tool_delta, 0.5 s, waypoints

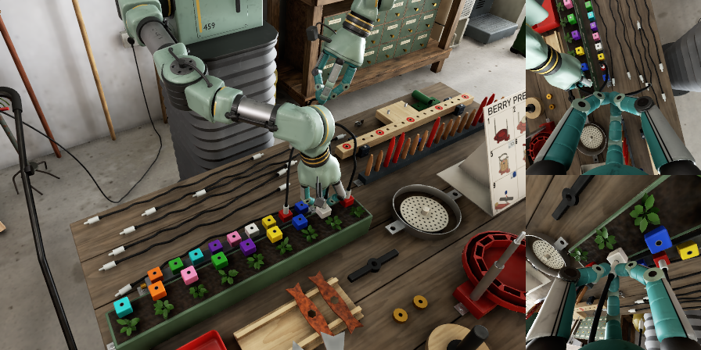R 145 671 606, 24 97 10, -81 15 57, 7, tips 0 -13 144, 9 6 143, -10 6 143. L 131 480 749, -40 88 -24, -68 -11 72, 0, tips 0 0 144, 2 -9 147, -12 -2 143. Base. Camera 802, 0 70 72, 100 0 0

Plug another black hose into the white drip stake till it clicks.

R500501504500500500513t500523484i471483474m526480477 L496499507500500500530t500479484i472525470m526511480 B500500500
